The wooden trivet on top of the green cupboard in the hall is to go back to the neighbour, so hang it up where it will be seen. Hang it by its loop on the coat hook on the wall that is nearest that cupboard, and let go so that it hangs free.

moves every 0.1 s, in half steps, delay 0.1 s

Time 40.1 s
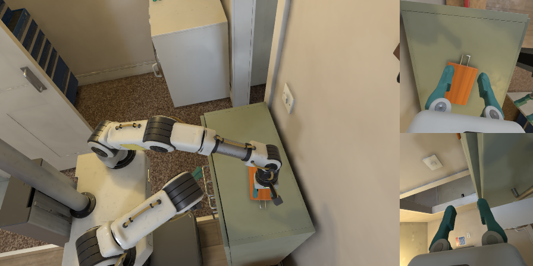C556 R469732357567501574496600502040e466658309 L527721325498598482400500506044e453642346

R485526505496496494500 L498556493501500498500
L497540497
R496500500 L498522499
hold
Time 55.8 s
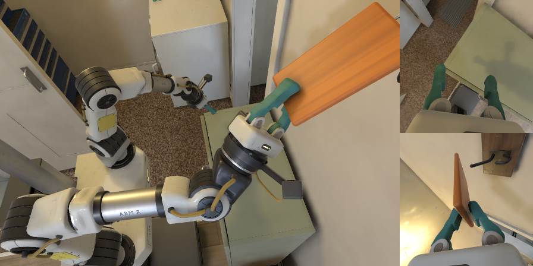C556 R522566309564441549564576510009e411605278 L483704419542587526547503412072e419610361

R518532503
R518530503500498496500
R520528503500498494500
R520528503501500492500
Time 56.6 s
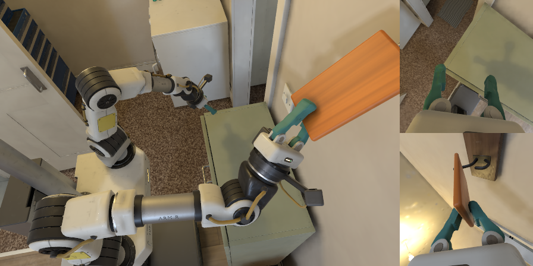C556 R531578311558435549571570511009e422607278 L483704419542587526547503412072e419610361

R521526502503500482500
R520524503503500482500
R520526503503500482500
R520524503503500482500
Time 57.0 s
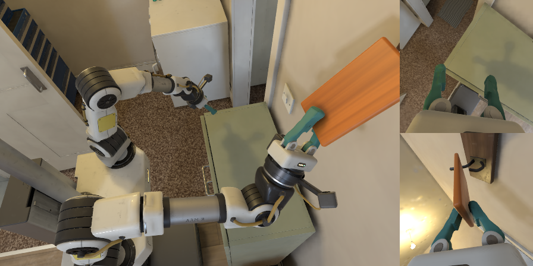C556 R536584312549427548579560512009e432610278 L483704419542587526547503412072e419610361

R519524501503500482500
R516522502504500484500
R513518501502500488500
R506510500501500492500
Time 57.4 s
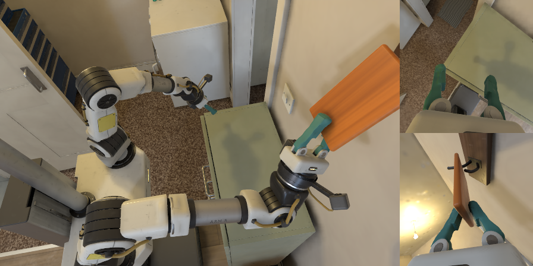C556 R540589312540421546585551513009e441614278 L483704419542587526547503412072e419610361

hold
hold
hold
hold
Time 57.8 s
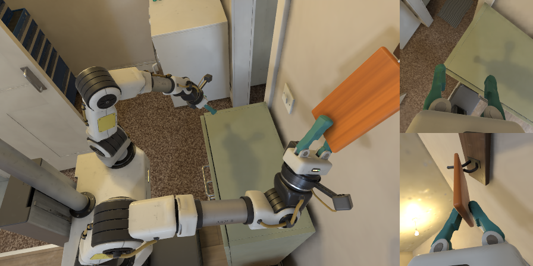C556 R541590312538420546587549513009e444616279 L483704419542587526547503412072e419610361

hold
R497496501
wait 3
R496498499500500500540
R496498499500500500540
R496498499500500500540
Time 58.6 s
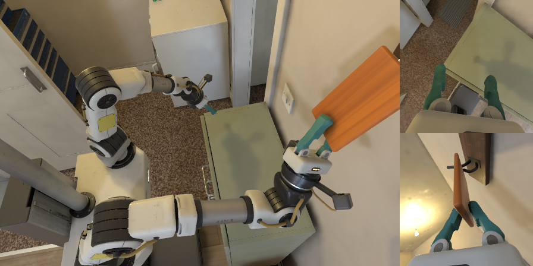C556 R541590312538420546586549513009e444616279 L483704419542587526547504412072e419610361

R498498499500500500540
R498498499500500500530
hold
hold
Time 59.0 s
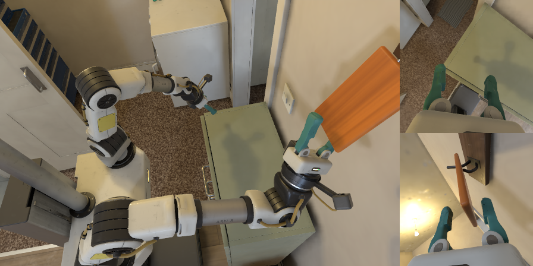C556 R541590312538420546586549513055e444616279 L483704419542587526547503412072e419610361

hold
R493502497501500498517
R488512491
R483524483500500500500
R479538477
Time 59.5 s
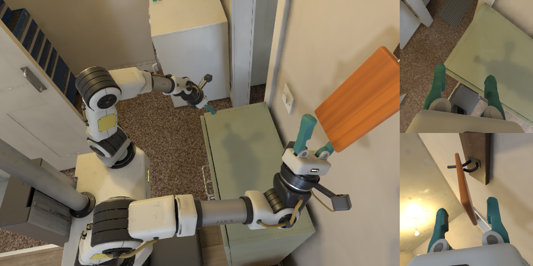C556 R541591312538420546587548513072e444616279 L483704419542587526547503412072e419610361

R466548472499500504500
R447554469499500508500
R428552470499500513500
R414544478497498518500
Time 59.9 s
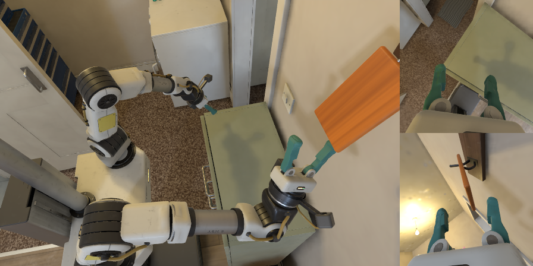C556 R535600307541421546585551512072e439613277 L483704419542587526547504412072e419610361

R417534483497498518500
R426528487497498518500
R443522491497500514500
R459516495498500510500
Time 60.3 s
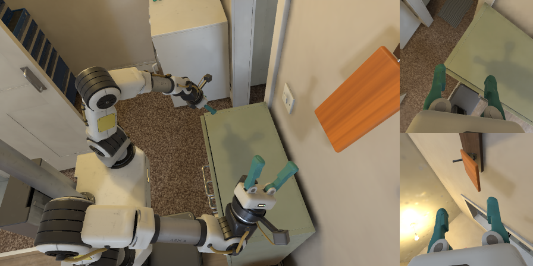C556 R519608303550428547578562512072e424607277 L483704419542587526547503412072e419610361

R475510497
R488504498499498502500
hold
hold
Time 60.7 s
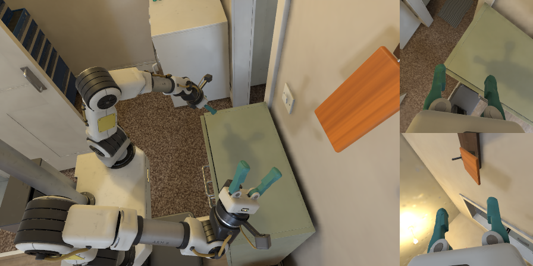C556 R513611302554431548575566511072e418606277 L483704419542587526547504412072e419610361

hold
hold
hold
hold
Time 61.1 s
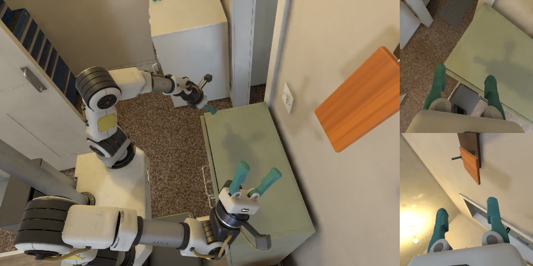C556 R513611302554431548575566511072e418606277 L483704419542587526547503412072e419610361

hold
hold
hold
hold
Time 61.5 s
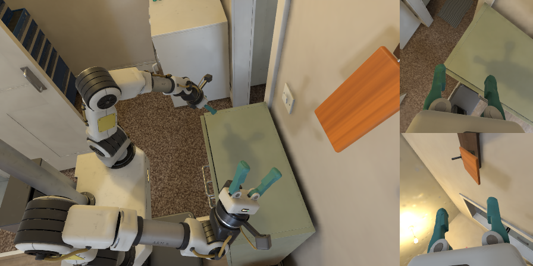C556 R513611302554431548575566511072e418606277 L483704419542587526547503412072e419610361

done
